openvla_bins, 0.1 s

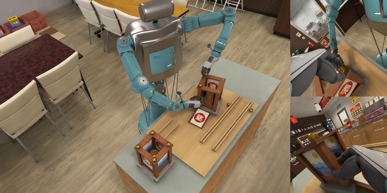R 379 10 1552, 48 -40 78, 87 30 -38, 18, tips 15 30 124, 20 62 125, 5 64 125. L 429 -161 1535, 9 68 73, 70 -56 44, 18, tips 14 -31 124, 24 -65 125, 6 -63 125. Base. Camera 2101, -10 -68 -73

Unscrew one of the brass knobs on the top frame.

128 128 128 128 128 128 9 128 128 128 128 128 128 128 128 128 128 128 128 131 151 153 54 128 129 128 128 128 128 128 128 128 128 128 128
